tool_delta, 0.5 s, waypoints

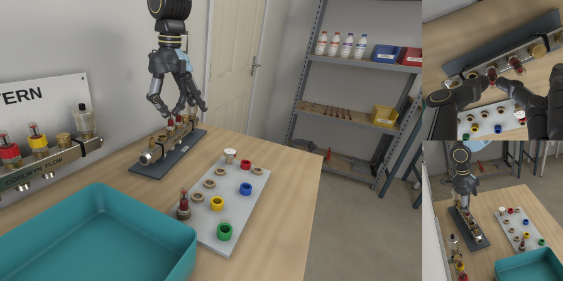R -105 232 642, 0 100 0, 75 0 66, 9, tips 0 -18 175, 30 103 174, 0 15 177, -30 104 173. Camera 378, 3 45 89, 100 -7 0

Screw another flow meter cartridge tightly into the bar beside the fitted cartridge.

R501500499499500612491t500510496i500505497m500484493r500503498
